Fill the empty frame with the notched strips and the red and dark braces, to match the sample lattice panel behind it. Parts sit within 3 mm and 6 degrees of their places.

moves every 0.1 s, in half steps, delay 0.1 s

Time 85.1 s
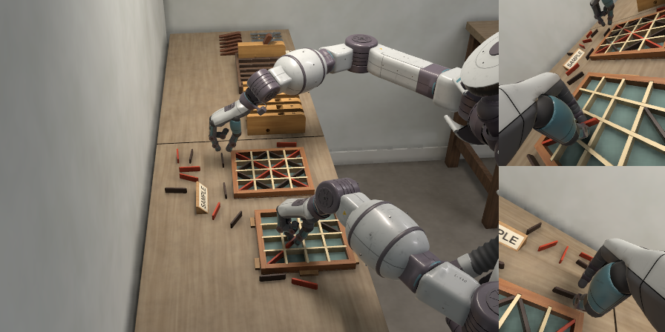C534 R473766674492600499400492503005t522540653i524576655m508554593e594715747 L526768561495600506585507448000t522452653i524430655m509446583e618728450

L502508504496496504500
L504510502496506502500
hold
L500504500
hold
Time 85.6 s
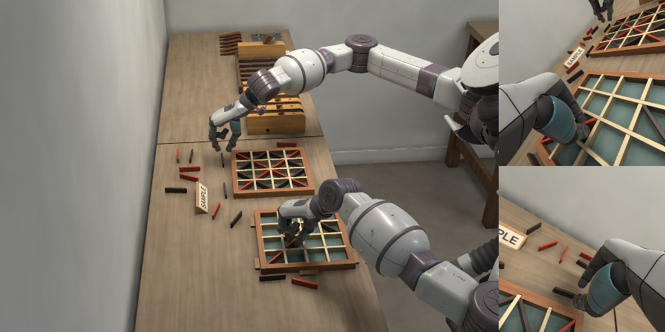C534 R473766674492600499400492503005t522540653i524576655m508554593e594715747 L527770561493600504585508448000t521452653i524430655m509446583e618728451

hold
hold
R496504496501500494500 L500504500
R491508493503500488500 L500510500t501496499i500504499
R486510487502500482500 L500512500t500499500i500501500
R484510484503500477500 L500510500t500501500i500499500
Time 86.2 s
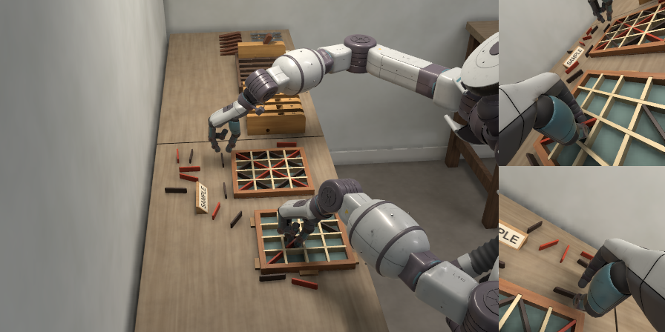C534 R473767673496600500400496503005t522540653i524576655m508554593e592715745 L527770561493600503585508448000t521452653i524430655m509446583e618729451

R486510485503500477500
R488510487502498480500 Lt500501500
R491520493501500488500 Lt500502500i500499500
R496528496t500501500i500499500 Lt500505500i499497500
R500530500t500504500i501496500 Lt500509500i499495499m500500503
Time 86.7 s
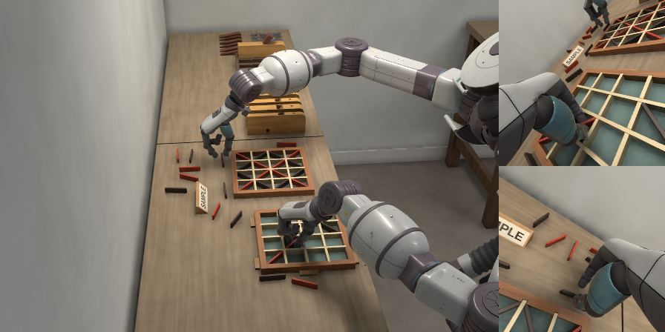C534 R470770670513599501401513502005t522540653i524576655m508554593e583714737 L526771561493600504585508448000t521453653i524428655m509446583e618729451

R500520502t500504500 L502500500t500510501i499495500m500499504
R500510502t500504500i501496500 L502484500t501510501i500498500m500499505
R502502500t500504500i500496500 L500466500t501510501m500499504
Rt500504500i500496500 L494448503
R504504500t500502500i500496500 L485442508500496500500t502506501m500500503e479472510
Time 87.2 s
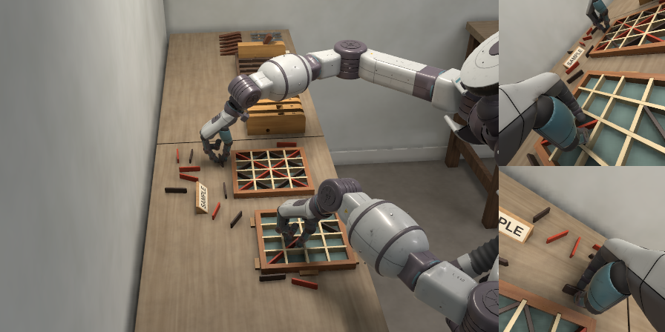C534 R470774670513599501401513503000t522545653i525571655m508554593e583716737 L526768561493600504585508448006t521460653i524424655m509445589e617728451

Rt500502499i500498499e500494500 L456442517500490500500t500498500e459472525
Rt501504498i501496498m500500496 L431454528500484500500t500496500e439480543
L408472539500480500500t500495500m500501502e422490559
R500504502t500505499i500496499m500500496 L398492544500476500500t500497500e419496568
Rm500500496 L394502544500476500500e420500574
